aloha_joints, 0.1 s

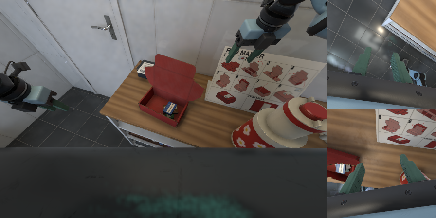R joints 126 51 -89 99 92 -94 48, 535 -283 312, 21 -2 -98, 1 -100 2, 70. L joints 118 88 -94 129 84 -83 41, 385 406 202, 21 -1 -98, 0 -100 1, 40. Torso joints 453. Base. Head 0 57. Camera 156 2 554, 54 0 -84, 0 -100 0
[2.067, 1.537, -1.649, 2.248, 1.473, -1.447, 0.723, 0.37, 2.196, 0.885, -1.550, 1.730, 1.598, -1.637, 0.832, 0.64, 0.453, 0.000, 0.000, 0.000, 0.002, 1.001]

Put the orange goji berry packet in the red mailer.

[2.068, 1.535, -1.648, 2.249, 1.473, -1.448, 0.726, 0.37, 2.195, 0.887, -1.550, 1.730, 1.598, -1.636, 0.831, 0.64, 0.453, -0.001, -0.017, -0.032, 0.001, 1.001]
